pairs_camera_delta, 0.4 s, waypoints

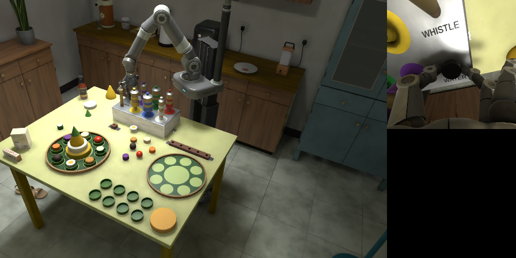R -459 -245 2182, -8 79 60, -72 -46 52, 42, tips 0 -34 176, 30 121 160, 0 31 178, -30 125 157. Base. Camera 2133, 8 -79 -60

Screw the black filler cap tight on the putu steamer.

position x=+1 y=+0 z=+0 rotation rx=-3.6 ry=+36.0 rz=+27.2 grip=-19 thumb thumb_x=+0 thumb_y=+15 thumb_z=-4 index index_x=+0 index_y=-6 index_z=+5 middle middle_x=+0 middle_y=-22 middle_z=-7 ring ring_x=+0 ring_y=-10 ring_z=+8 | base forward=+0 left=+0 turn_left=+0.0
